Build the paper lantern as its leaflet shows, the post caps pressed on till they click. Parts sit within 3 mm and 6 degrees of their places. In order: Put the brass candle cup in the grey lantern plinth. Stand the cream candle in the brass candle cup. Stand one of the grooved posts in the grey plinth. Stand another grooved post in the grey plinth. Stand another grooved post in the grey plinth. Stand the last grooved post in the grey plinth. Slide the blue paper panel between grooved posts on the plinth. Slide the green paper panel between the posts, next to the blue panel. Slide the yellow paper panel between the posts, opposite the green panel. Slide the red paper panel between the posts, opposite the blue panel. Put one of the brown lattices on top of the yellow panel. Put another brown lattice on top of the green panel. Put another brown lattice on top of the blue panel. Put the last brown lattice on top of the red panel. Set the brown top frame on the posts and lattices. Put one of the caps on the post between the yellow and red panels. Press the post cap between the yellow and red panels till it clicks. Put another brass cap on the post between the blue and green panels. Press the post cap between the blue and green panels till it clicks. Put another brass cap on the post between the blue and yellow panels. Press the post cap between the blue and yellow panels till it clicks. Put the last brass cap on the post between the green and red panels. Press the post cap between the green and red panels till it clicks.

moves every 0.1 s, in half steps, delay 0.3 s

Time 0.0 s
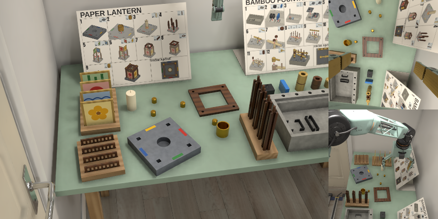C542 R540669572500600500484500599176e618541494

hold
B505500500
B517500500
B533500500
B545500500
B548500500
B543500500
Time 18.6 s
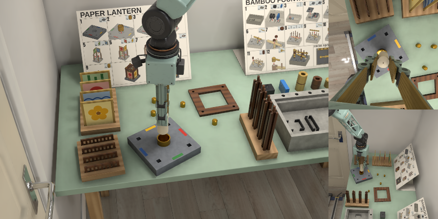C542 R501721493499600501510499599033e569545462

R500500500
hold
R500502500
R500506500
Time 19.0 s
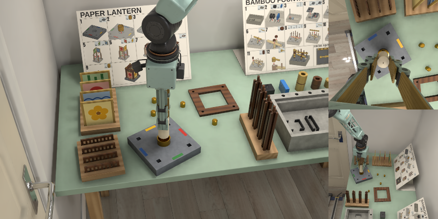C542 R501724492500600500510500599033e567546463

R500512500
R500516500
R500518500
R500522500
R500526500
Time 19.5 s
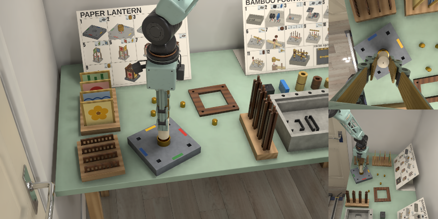C542 R501725492500600500510500599033e567547463

R498530500
R500530500
R500524500
R500516500
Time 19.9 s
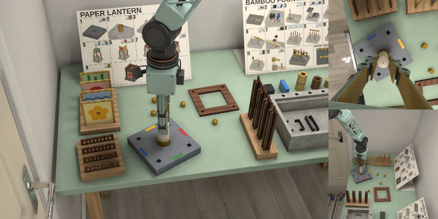C542 R501729492500600500510500599033e564550465

hold
hold
R500502500500500500515
hold
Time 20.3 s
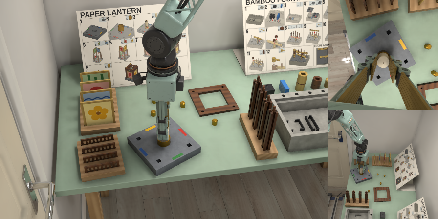C542 R501735492500600500510500599033e561553466

hold
R500502500
hold
hold
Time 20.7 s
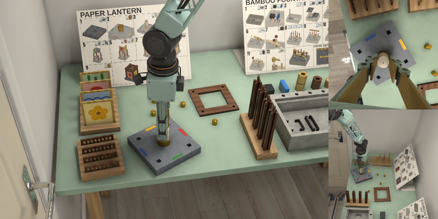C542 R501735492500600500510500599037e561552466

R500488500
R500474500
R500452500
R504434501500504500500
R520422504500514500500
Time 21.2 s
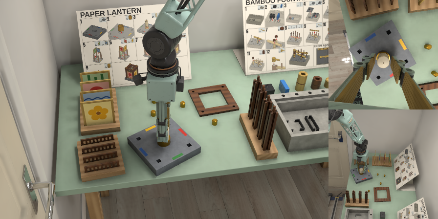C542 R501735492500600500510500599048e561552466

R541422509500524500500
R564428515498534498500
R582434519498542498497
R590444520498548498500
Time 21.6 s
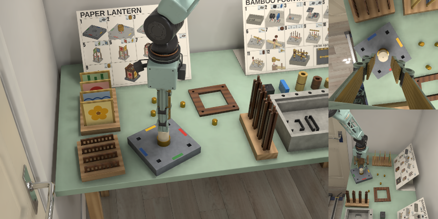C542 R503722493499600500515500599048e570544463

R596450522498552498500
R598456522499554496500
R599458522499556496500
R601462523499558496500
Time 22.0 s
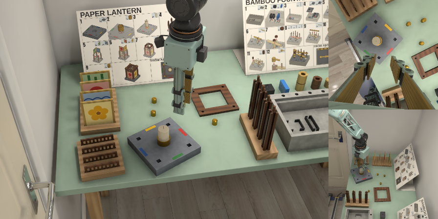C542 R516709496498600500538500592046e586532461

R603466523499558496500
R603470523499556494500
R604472521499552494500
R604476521499548494500
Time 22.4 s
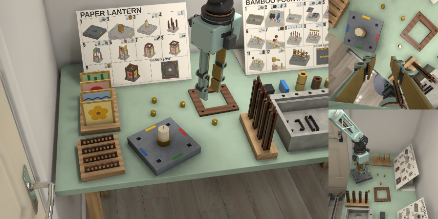C542 R539698501498600500575502566045e604523459

R603482523501542494500
R594490521501532494500
R580498518501524496500
R559510513
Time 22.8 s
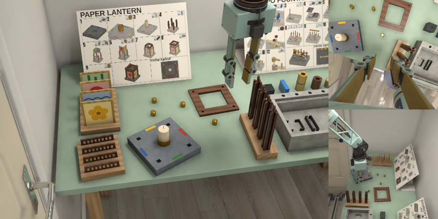C542 R561692506498600500595502532045e620517457

R539522509499504494500
R518524504
R506522501
R500512500
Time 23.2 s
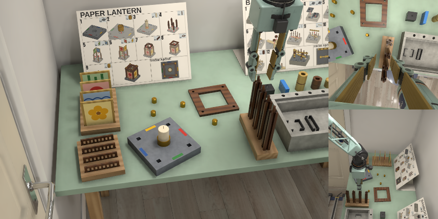C542 R578692509497600500599503515045e630514457

R500504500
hold
hold
R500512500
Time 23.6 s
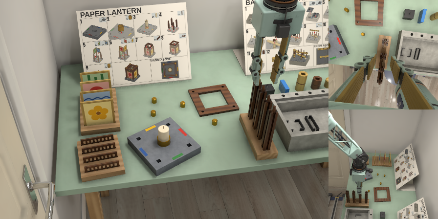C542 R580695510499600499599501514045e628516460

R500524500
R500542500
R500552500
R500552500
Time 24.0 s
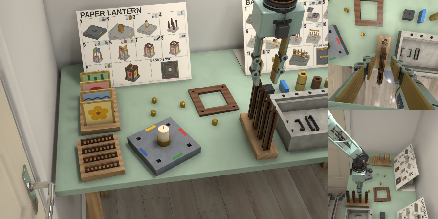C542 R580696510500600500599500515045e627516460

R500542500
R502528500
R500518500502498500500
hold
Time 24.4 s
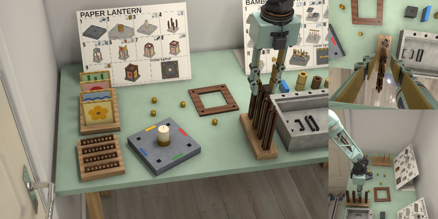C542 R580705510500600499599500515045e620520467

hold
hold
R500500502500500500460
R500500500500500500460
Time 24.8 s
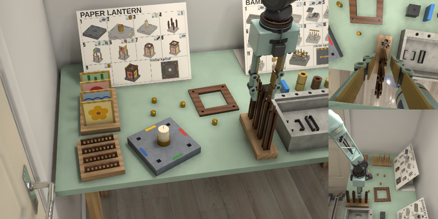C542 R580711510500600500599500515045e617522470

R500500500500500500460
R500500500500500500462
hold
hold
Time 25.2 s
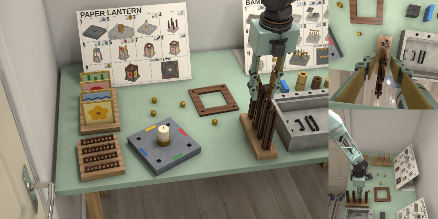C542 R580711510500600500599500515043e617522470

hold
hold
R500488500
R500474500
R500460500
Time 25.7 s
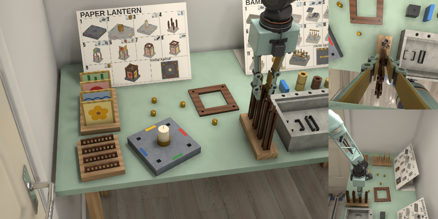C542 R580711510500600500599500515021e617522470

R491452502
R466450507500496500500
R438454511500494500500
R412466517498490500500
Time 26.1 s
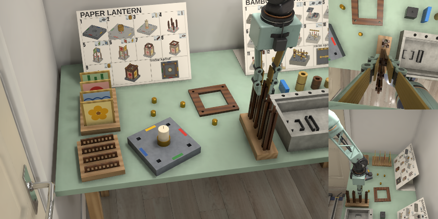C542 R580706510500600500599500515021e621519466

R396472517498488500500
R388482516500486502500
R386486513499484504500
R385490511499484506500
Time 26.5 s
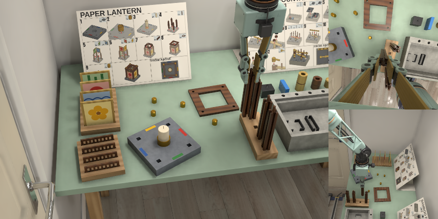C542 R566695513501600500598499521021e620518462

R384492507499484504500
R385496503501482504500
R385498499501482504500
R387500491501482506500
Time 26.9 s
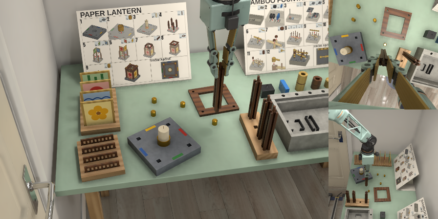C542 R542692515502600499595498531021e608523464

R387502485499484506500
R386506478501484504500
R388510471501484504500
R392514459499486504500
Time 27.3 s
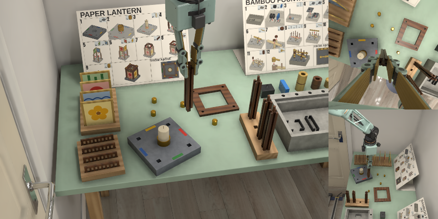C542 R518691514502600500590498543021e595530466

R400516453499488506500
R409524449499490506500
R424528446501492504500
R447534455
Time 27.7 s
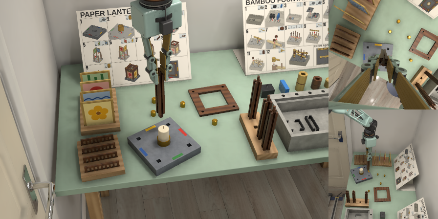C542 R495693507502600500585498553021e580537464

R468536468499498504500
R485532486
R495524495
R500514500
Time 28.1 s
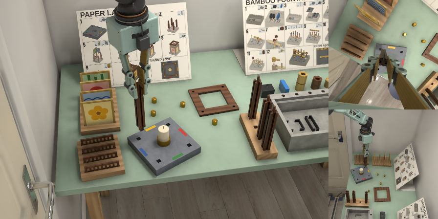C542 R481699497502600501583498556021e569544460

hold
R502500500
hold
R500502500
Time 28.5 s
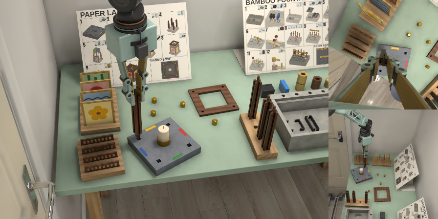C542 R480703496500600500582500557021e566546460

R502506500
R502512500
R502516500
R500518500
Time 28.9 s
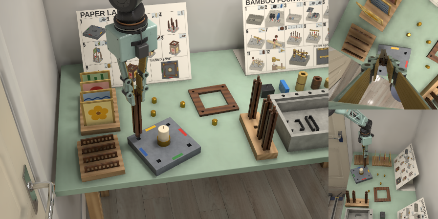C542 R480703496500600500582500557021e567546460

R500520500
R500522500
R500520500
R500514500
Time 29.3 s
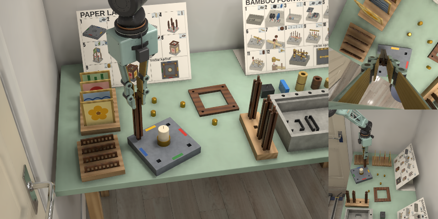C542 R480707496500600500582500557021e565547461

R502506500
hold
R500502500
hold
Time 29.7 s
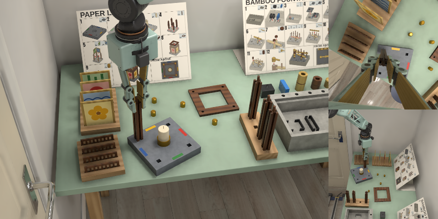C542 R480710496500600500582500557021e563549462

R500502500500500500515
R500502500500500500500
hold
R500502500
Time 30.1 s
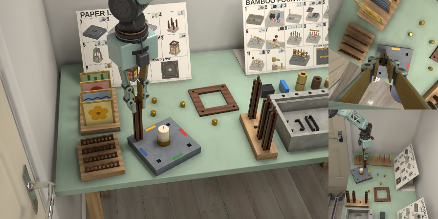C542 R480710496500600500582500557021e564549462

hold
hold
hold
hold
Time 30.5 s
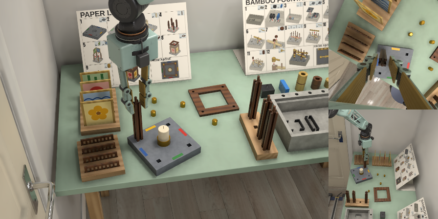C542 R481710496500600500582500557036e563549462

hold
R500490500
R500476500
R500454500
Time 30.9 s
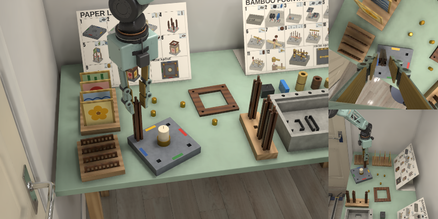C542 R481710496500600500582500557036e563549462

R500440500
R506438501
R516448504500502500500
R541460511500504500500
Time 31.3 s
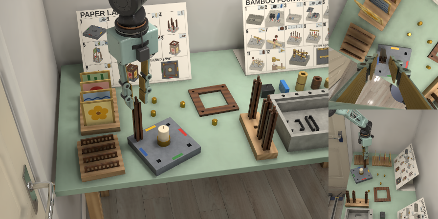C542 R481704496500600500582500557036e566547461

R566466517498508498500
R587474524498510498500
R597480526500512498503
R604482528500514498500
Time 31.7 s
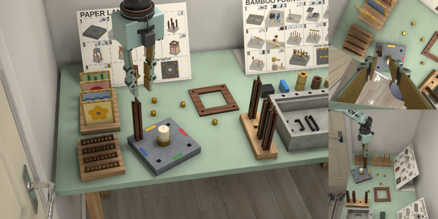C542 R486693498499600500584501555036e573540459

R604486528498516498504
R604490528499516496500
R604492528499518496500
R604492528501518496500
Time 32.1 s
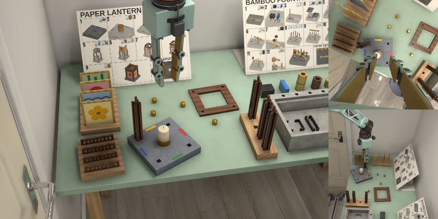C542 R504689503498600500588501548039e588531460

R606496530501518496503
R604498528501516496500
R604500528501516494500
R604500528501516494500
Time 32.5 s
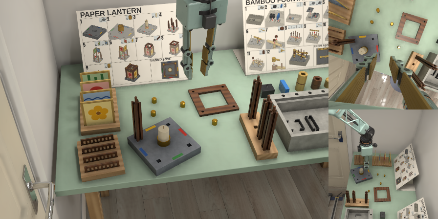C542 R529687509498600500594502535043e602524461

R604502528501516496500
R604506530501514496500
R601510527501512494500
R591514525501510494500
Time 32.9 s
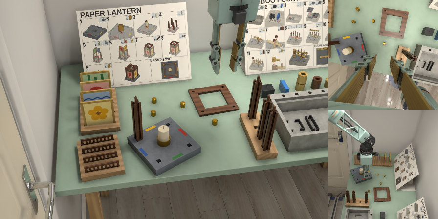C542 R549687514498600500597502525043e615520461

R580518520501506494500
R558524515501504496500
R535528510
R518526504
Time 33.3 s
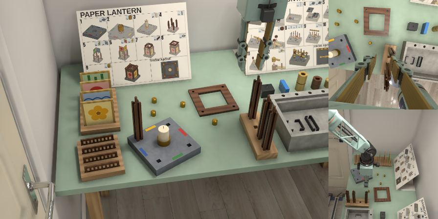C542 R572689520498600500599502516043e625517462

R503520503
R500510502501500496500
R500504500
hold
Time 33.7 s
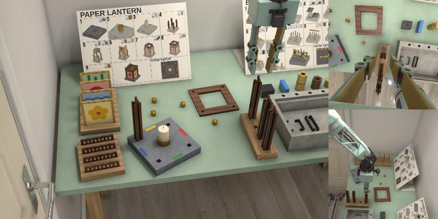C542 R579694522498600500599502514043e627517466

hold
R500510500
R498522500
R498542502
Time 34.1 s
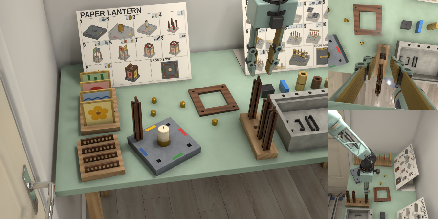C542 R578696522500600500599500514043e625518467

R500552502500498500500
R502552500
R500542498
R500528500
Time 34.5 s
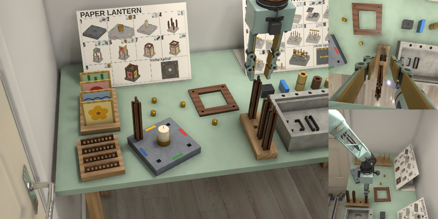C542 R578700522500600500599500514043e623520470

R500518500
hold
hold
R500500500
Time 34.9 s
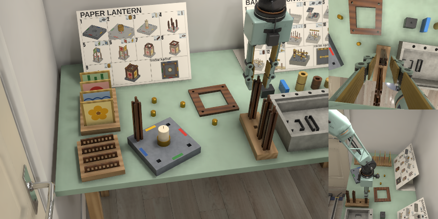C542 R578710522500600500599500515043e617524476

R500500500500500500460
R500500500500500500460
R500500500500500500460
R500500500500500500464
hold
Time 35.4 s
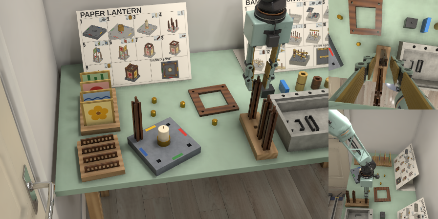C542 R578711522500600500599500515043e617524477

hold
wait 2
R500488500
R500474500
R498460498
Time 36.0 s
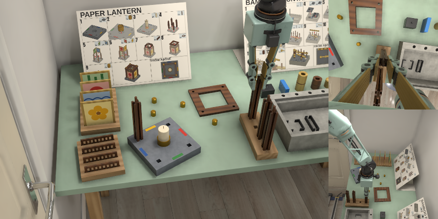C542 R578711522500600500599500515021e617524477

R491454494
R469456481500496500500
R444462467500492500500
R420474453498488500500
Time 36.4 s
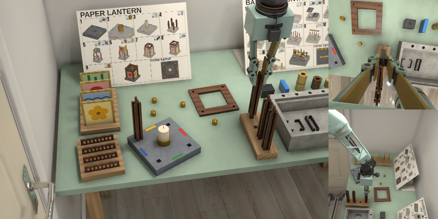C542 R578705522500600500599500515021e620522473

R408478442498486500500
R401484439498484502500
R401488439497482503500
R401492439495480505500
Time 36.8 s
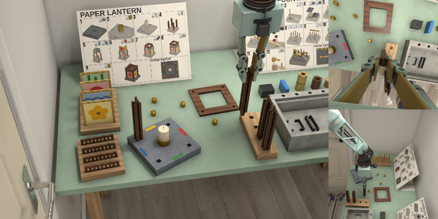C542 R565697514501600501598499521021e619519465

R401494439495480505500
R402496437497480503500
R401498439497482503500
R401500439497482505500
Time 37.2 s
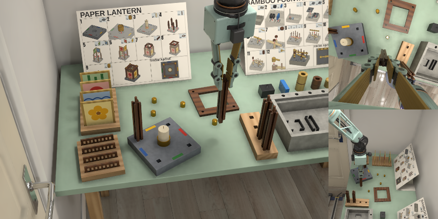C542 R545694501502600501594498534021e609521458

R401506439497482505500
R402508437497482503500
R403510439497484503500
R408516444497488503500
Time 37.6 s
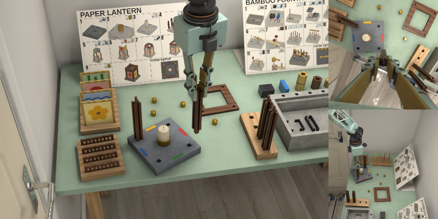C542 R524694489502600502589498546021e598524452

R419520451497490505500
R439526462497494505500
R461530475
R480528489
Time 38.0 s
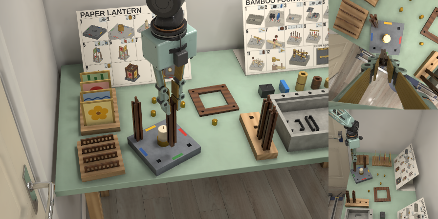C542 R504696476502600501583497555021e585530448

R494524499
hold
hold
hold
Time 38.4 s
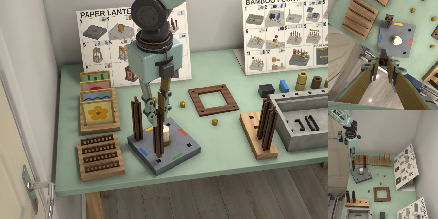C542 R497702471501600501582499557021e577534446

hold
R500502500
hold
hold
R500502500
